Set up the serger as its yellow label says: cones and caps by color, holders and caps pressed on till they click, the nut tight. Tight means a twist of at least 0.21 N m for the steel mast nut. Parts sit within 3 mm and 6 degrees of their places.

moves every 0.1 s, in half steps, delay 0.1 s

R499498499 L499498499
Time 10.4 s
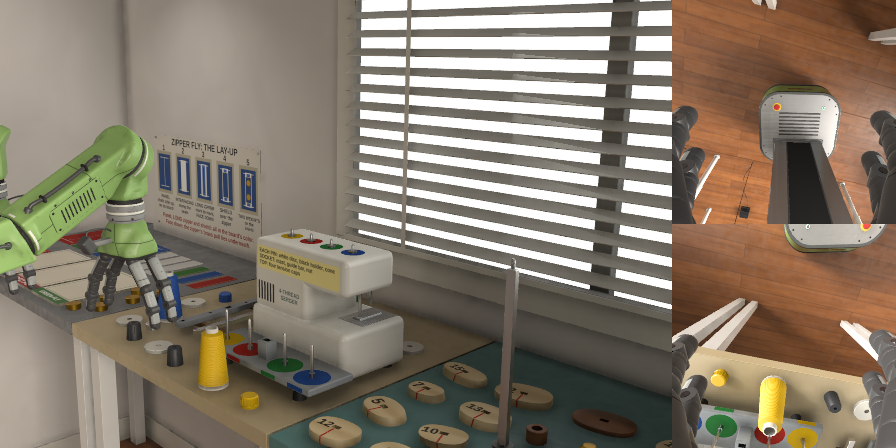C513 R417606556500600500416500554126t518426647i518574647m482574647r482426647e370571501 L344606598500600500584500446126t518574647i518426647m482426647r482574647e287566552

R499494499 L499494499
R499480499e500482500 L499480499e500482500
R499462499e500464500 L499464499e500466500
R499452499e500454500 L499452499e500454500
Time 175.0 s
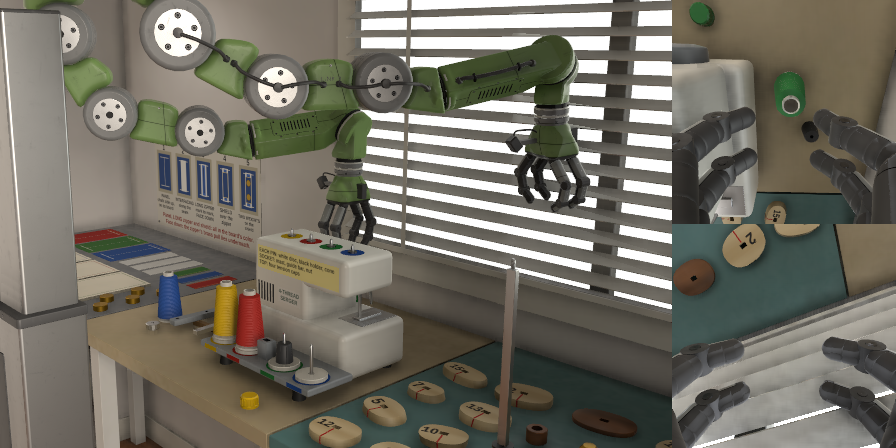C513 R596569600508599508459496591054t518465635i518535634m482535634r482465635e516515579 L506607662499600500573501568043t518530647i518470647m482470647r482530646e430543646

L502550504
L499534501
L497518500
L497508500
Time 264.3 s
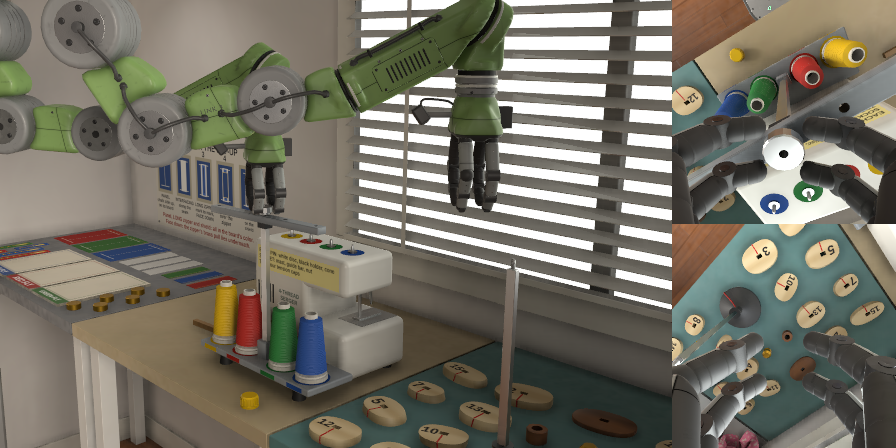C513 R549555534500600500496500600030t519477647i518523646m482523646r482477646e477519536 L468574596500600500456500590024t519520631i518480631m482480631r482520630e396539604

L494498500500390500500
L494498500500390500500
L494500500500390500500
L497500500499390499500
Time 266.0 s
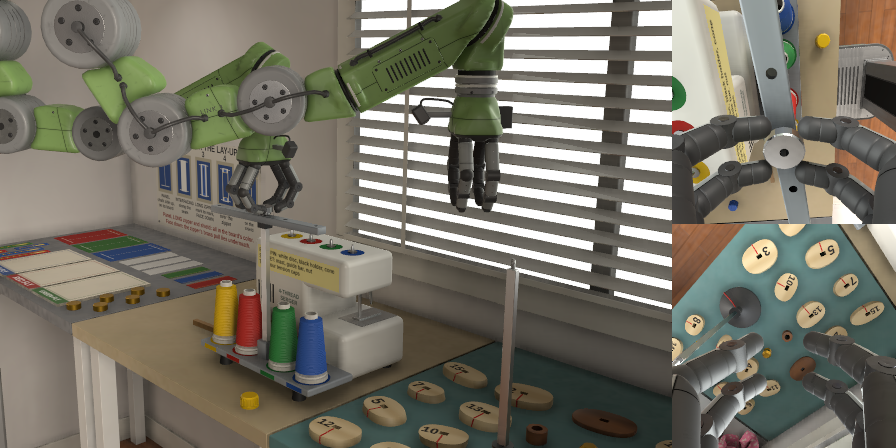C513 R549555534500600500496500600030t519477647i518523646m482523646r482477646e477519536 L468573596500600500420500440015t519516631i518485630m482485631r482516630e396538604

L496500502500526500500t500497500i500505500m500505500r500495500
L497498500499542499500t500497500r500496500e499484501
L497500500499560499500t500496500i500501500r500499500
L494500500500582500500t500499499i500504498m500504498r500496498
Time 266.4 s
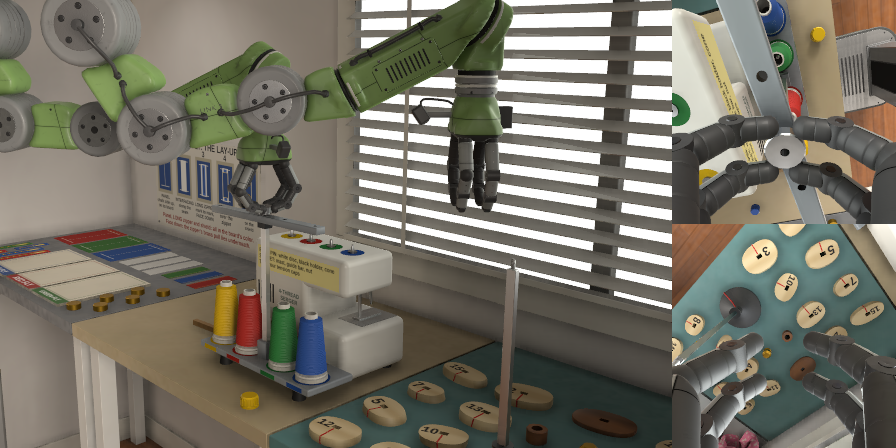C513 R549555534500600500496500600030t519477647i518523646m482523646r482477646e477519536 L468574596500600500407500462008t519512631i518488631m482489631r482511631e395535604

L494500500500600500500t500497497i500509495m500507495r500492495
L497500500500608500500t500496496i500512492m500510493r500489493
L497498500500608500500i500510493m500508495e497472500
L497498500500608500500t500494497i500512494m500510495r500489494
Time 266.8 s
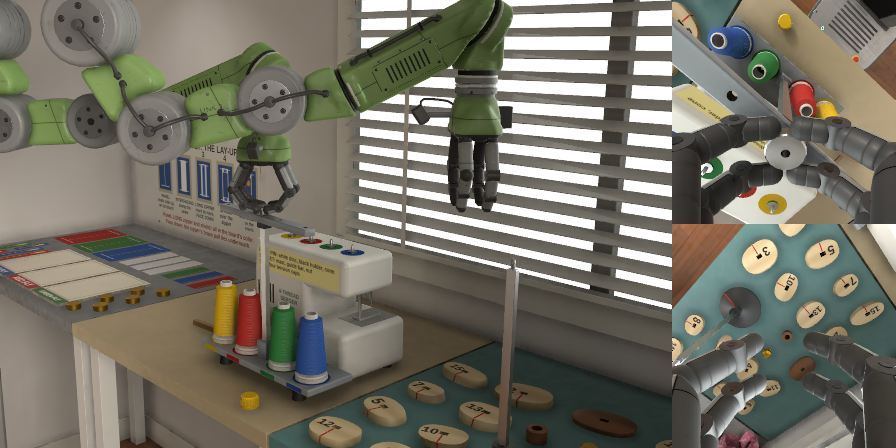C513 R549555534500600500496500600030t519477647i518523646m482523646r482477646e477519536 L468574596500600500406500535004t519511629i518490630m482492629r482510629e393531604

L496498499501610499500
L494496500501610499500
L494498500500608500500t499494497r500488494
L497498500500608500500
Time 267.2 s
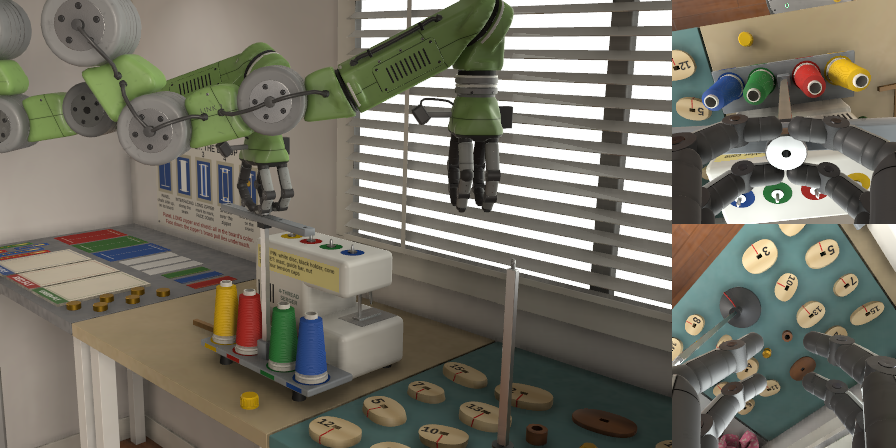C513 R549555534500600500496500600030t519477647i518523646m482523646r482477646e477519536 L468574596500600500462500593003t519510629i518491630m482493629r482510630e392527604

L497498500500608500500e503494500
L497498500500610500500i500510494m500508495r500489494
L497498500500610500500t500495497i500509495m500507496r500490495e506498500
L497498500500610500500t500496498i500508496m500506497r500492496e506502500
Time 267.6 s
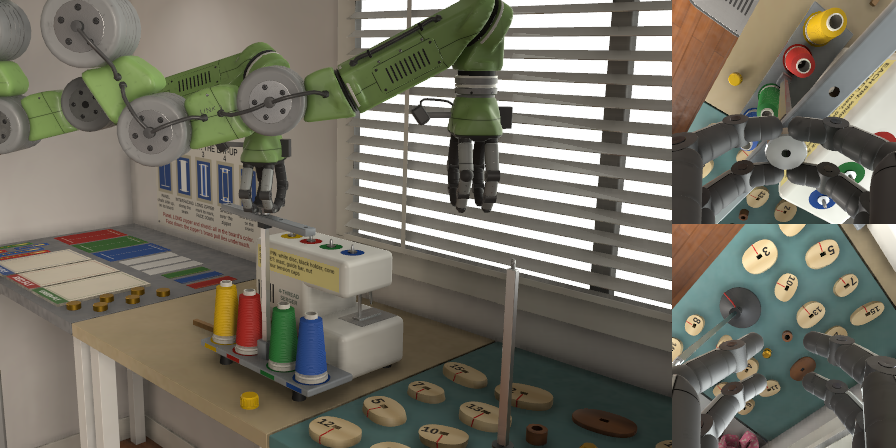C513 R549555534500600500495500600030t519477647i518523646m482523646r482477646e477519536 L468574596500600500542500591003t519510630i518491630m482493630r482510630e392525604

L496498502500608500500t500497498i500507496m500505497e504502498
L496498502501608499500i500506497m500504498r500493497e503500500
L496500502501610499500t499498499i500505497m500503498r500494497e503500500
L497500500500610500500e504498498
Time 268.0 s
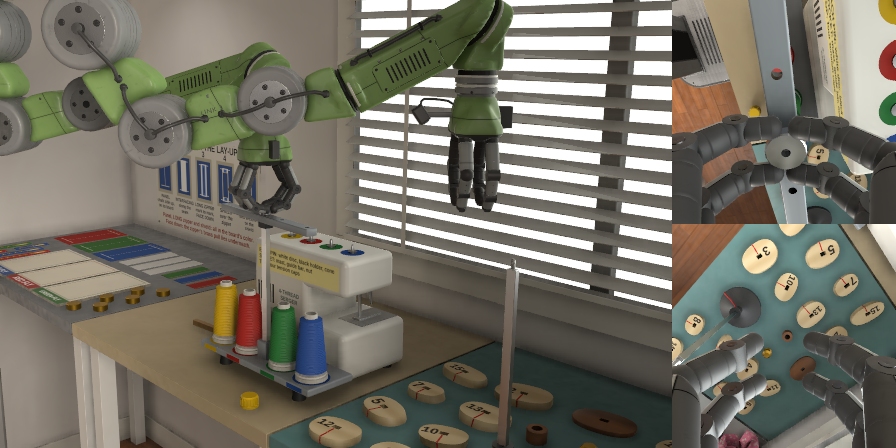C513 R549555534500600500495500600030t519477647i518523646m482523646r482477646e477519536 L468574596500600500595500531003t519510630i518490631m482493630r482510630e392526604

L497500500500610500500r500495498e506500500
L497500500500610500500e503502500
L496500499500608500500i500506497r500494497e503500500
L496500499500608500500t500497498m500504497e503500500
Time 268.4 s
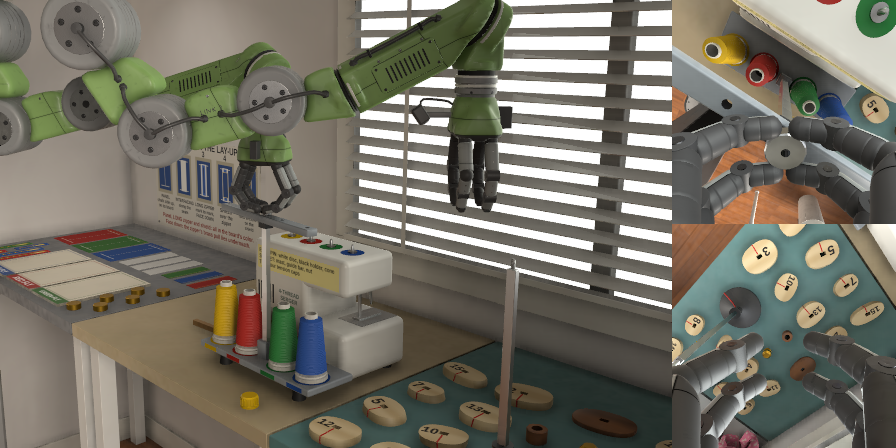C513 R549555534500600500496500600030t519477647i518523646m482523646r482477646e477519536 L468574596500600500587500451004t519510630i518490631m482492630r482510630e392526604

L496500502500610500500i500507496e503502500
L496498502500610500500m500505497e503500500
L496498502500610500500t500496498r500493496e503500500
L497500500499610499500
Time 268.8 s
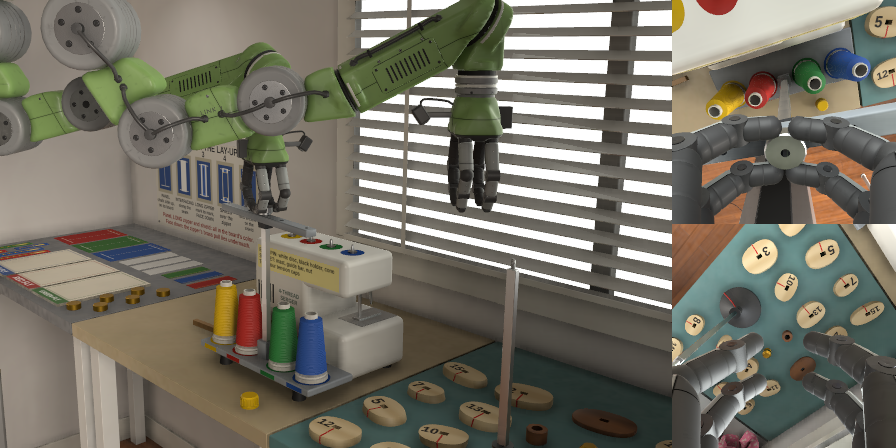C513 R549555534500600500496500600030t519477647i518523646m482523646r482477646e477519536 L468574596500600500524500403004t519510630i518490631m482492630r482510630e392526604

L497500500500606500500e503496500
L496498499500588500500
Re503498500 L496498499500564500500e503500500
L497498500500534500500
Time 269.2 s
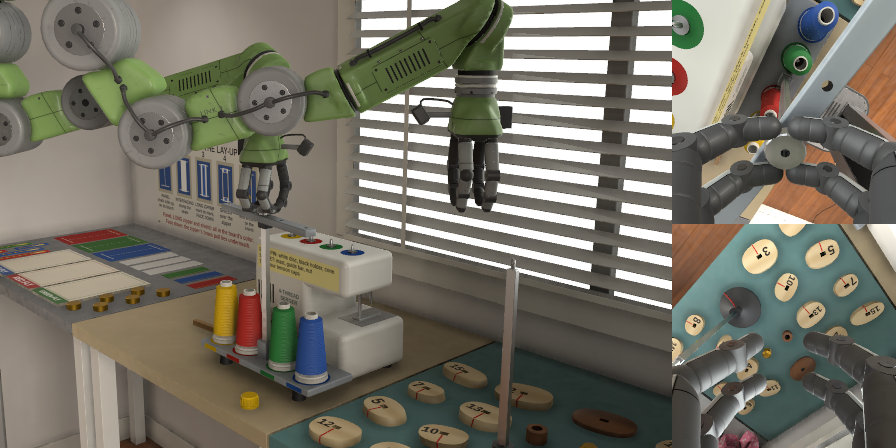C513 R549555534500600500496500600030t519477647i518523646m482523646r482477646e477519536 L468574596500600500455500411004t519510630i518490631m482492630r482510630e392525604

L496498502500512500500t499497499r500494497
Li500506497m500504498
hold
Lt500498498
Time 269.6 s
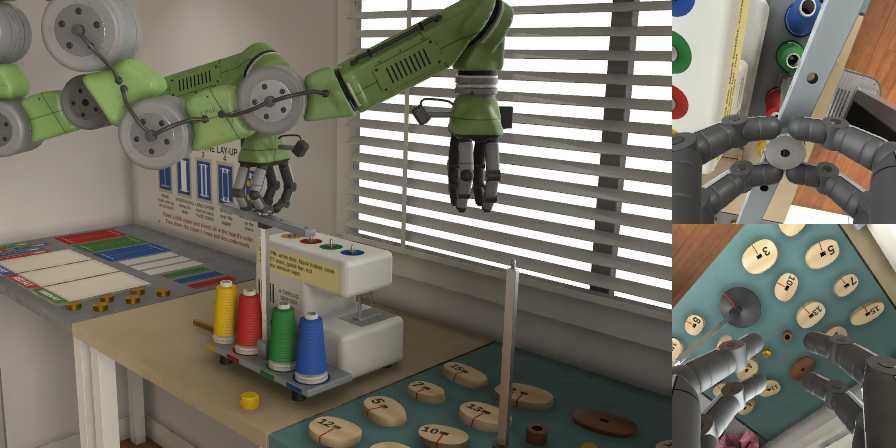C513 R549555534500600500496500600030t519477647i518523646m482523646r482477646e476519536 L468574596500600500446500416004t519510630i518490631m482492630r482509630e392525604

L496500499500498500500t500500499i500502498m500500499r500498498
L496500499500494500500t500506500i500495499m500493500r500505500
L496498499500490500500t500510501i500490500m500488501r500510500
L497498500500482500500t500510502i500490501m500488501r500511501
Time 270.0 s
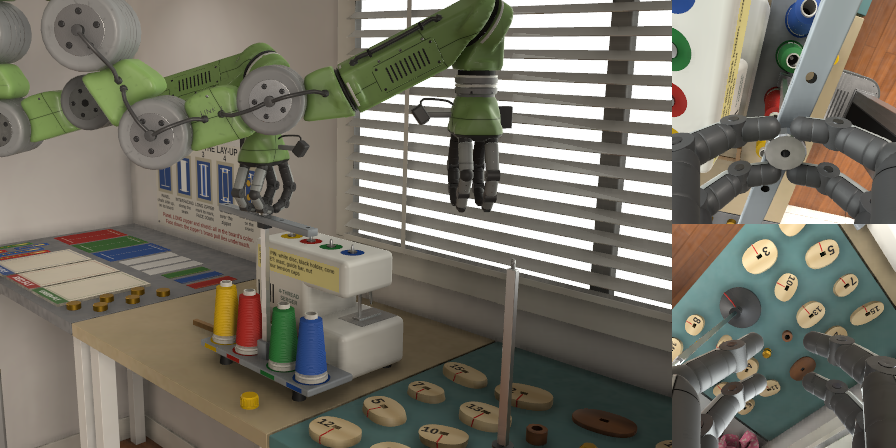C513 R549555534500600500496500600030t519477647i518523646m482523646r482477646e476519536 L468574596500600500449500414012t519515630i518487630m482487630r482513630e392525604

L497498500500464500500t500506501i500492501m500492501r500509501
L497500500500442500500t500501499i500497500m500497500r500504500
L494500500500416500500t500500499r500501500
L494498500500398500500r500499500
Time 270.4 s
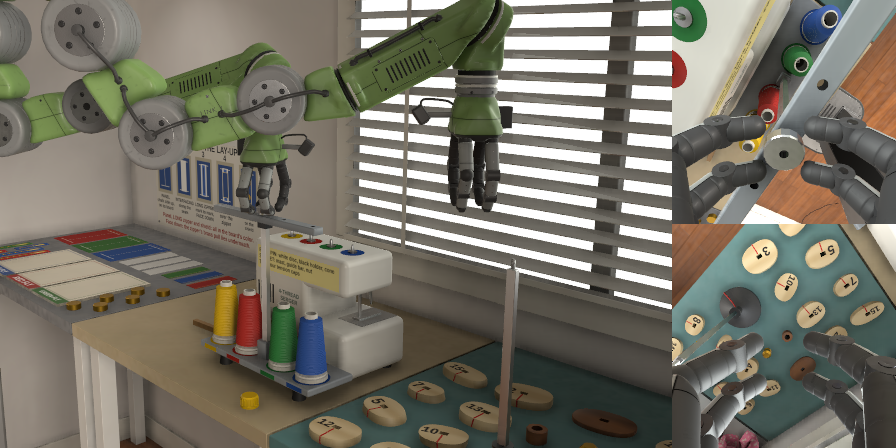C513 R549555534500600500496500600030t519477647i518523646m482523646r482477646e476519536 L468574596500600500490500401024t519520630i518480631m482480631r482521631e392528604

L497498500500392500500
L497498500500392500500
L497498500500390500500
L497498500500390500500
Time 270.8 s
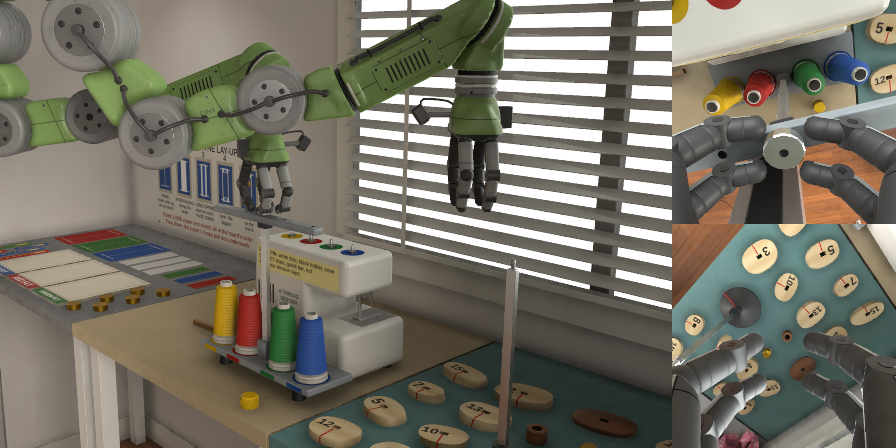C513 R549555534500600500496500600030t519477647i518523646m482523646r482477646e476519536 L468574596500600500566500425025t519521630i518480631m482480630r482520631e394532604

L496498502500390500500e504504498
L496498502500390500500
L496496499500390500500e503496500
L496498499500390500500e503496497
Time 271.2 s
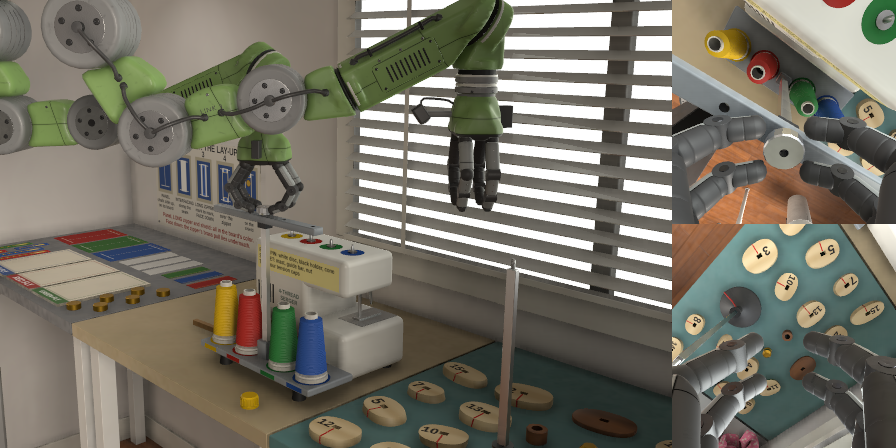C513 R549555534500600500495500600030t519477647i518523646m482523646r482477646e476519536 L468574596500600500600500498025t519521630i518480631m482480630r482520631e394533604

L497498500500390500500e504496498
L496502502500390500500e504500498
L497498500500390500500e506500497
L496498499500390500500e506502497
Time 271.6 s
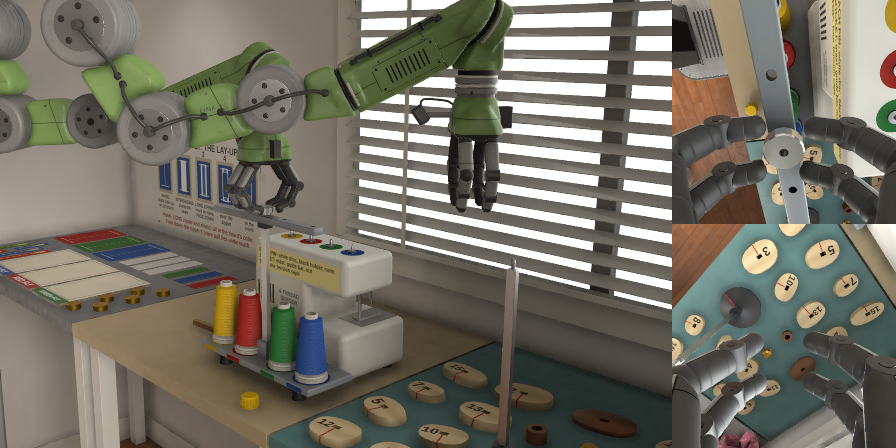C513 R549555534500600500496500600030t519477647i518523646m482523646r482477646e476519536 L468574596500600500569500573025t519521630i518480631m482480630r482520631e394533604

L497498500500392500500e506498497
L496498502500392500500e504498498
L496498502500390500500e504498498
L496500499500388500500e504500498
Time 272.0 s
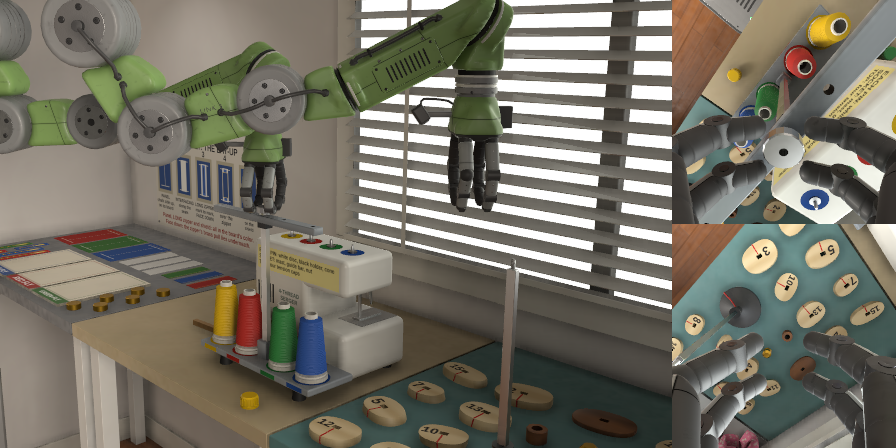C513 R549555534500600500496500600030t519477647i518523646m482523646r482477646e476519536 L468574596500600500494500600025t519521630i518480631m482480630r482520631e394533604

L496498499500390500500e504500498
L497498500499390499500e504500498
L497498500499390499500e504498498
L496498502500390500500e504500498
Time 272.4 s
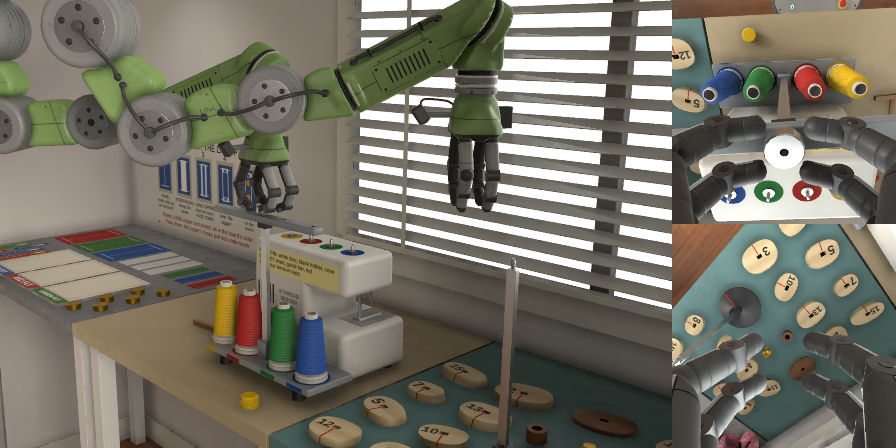C513 R549555534500600500496500600030t519477647i518523646m482523646r482477646e476519536 L468574596500600500422500562025t519521630i518480631m482480630r482520631e394533604

L496498502500390500500e504500498
L496498499500390500500e504500498
L496498499500390500500
L497498500499394499500e506514500
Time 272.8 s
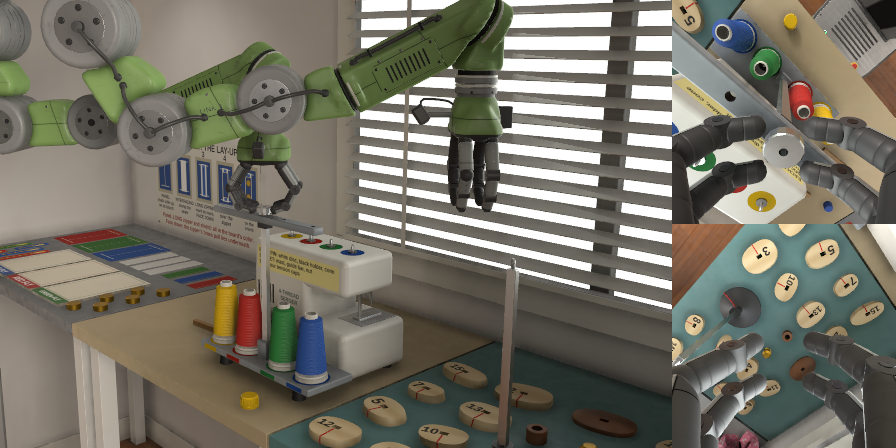C513 R549555534500600500496500600030t519477647i518523646m482523646r482477646e476519536 L468574596500600500401500484025t519521630i518480631m482480630r482520631e394534604

L497498500499408499500
L496500502500428500500
L496498502500460500500
hold
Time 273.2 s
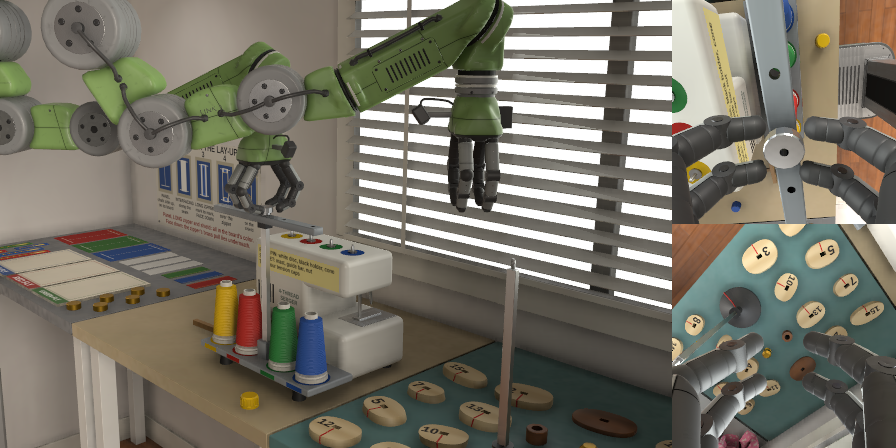C513 R549555534500600500496500600030t519477647i518523646m482523646r482477646e476519536 L468574596500600500423500437025t519521630i518480631m482480630r482520631e395537604

hold
hold
L496500499t500495500i500505500m500505500r500495500
L497500500501502499500
L497500500501506499500i500505500m500505500r500495500
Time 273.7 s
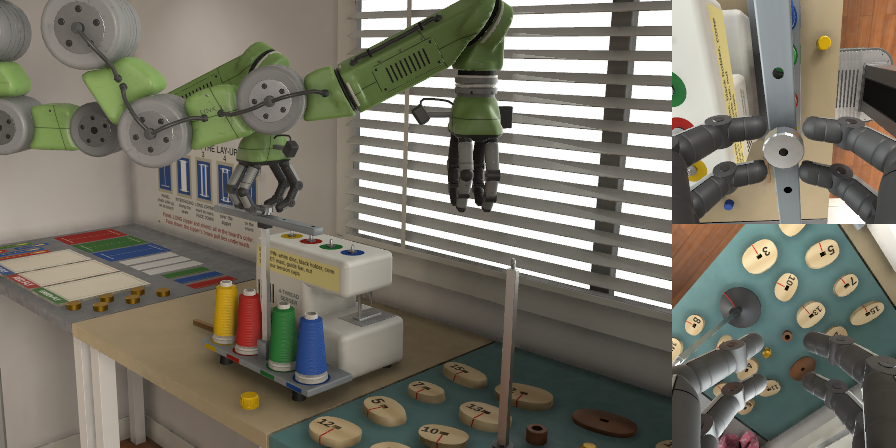C513 R549555534500600500496500600030t519477647i518523646m482523646r482477646e476519536 L468574596500600500423500437018t519517630i518483631m482483631r482517631e395537604

L497498500500508500500t500497500i500505500m500505500r500495500
L496498499500514500500i500505500m500505500r500495500
L496498502500524500500t500497500i500505500m500505500r500495500
L496500502500540500500t500497500m500504500
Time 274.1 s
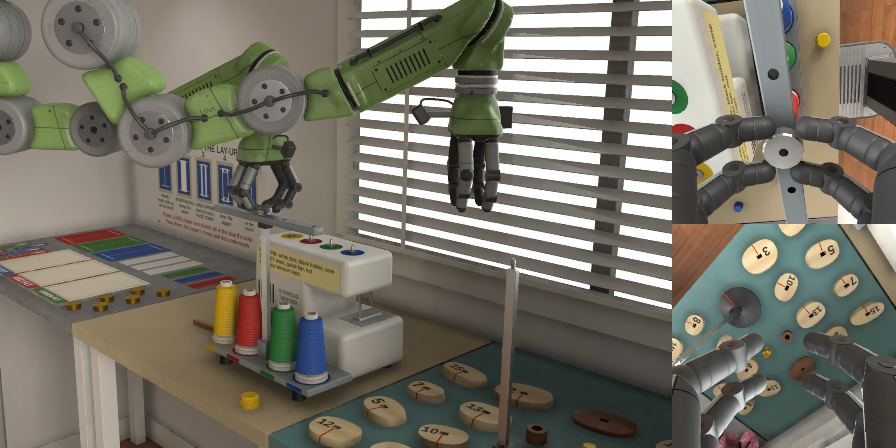C513 R549555534500600500496500600030t519477647i518523646m482523646r482477646e476519536 L468574596500600500416500446010t519514631i518488631m482488631r482512631e395536604

L497500500500558500500t500496500i500499500r500500499
L496500499500578500500t500500499i500502499m500501499r500498499
L496500499500594500500t500498498i500507496m500505497r500493496
L497500500500602500500t500496496i500511494m500509494r500489494e497474500
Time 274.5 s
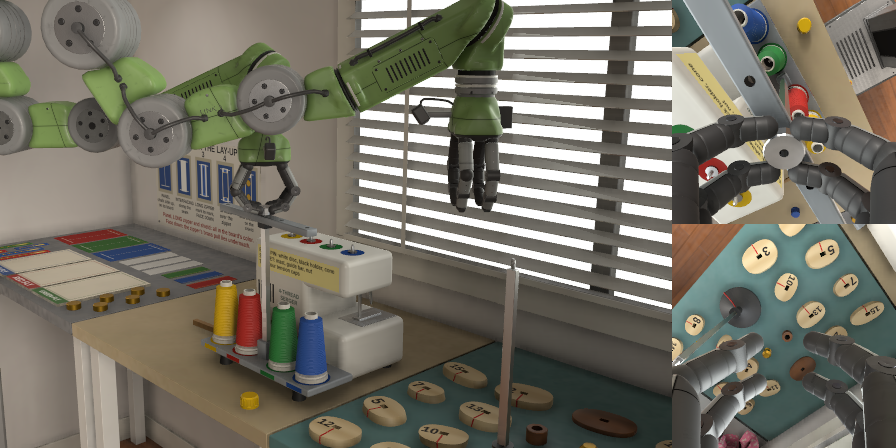C513 R549555534500600500496500600030t519477647i518523646m482523646r482477646e476519536 L468574596500600500400500499007t519512630i518489630m482491630r482510630e394534604

L497498500500604500500i500512493m500510494r500488493
L494498500500604500500r500489494
L494498500500604500500i500511494
L497498500500602500500
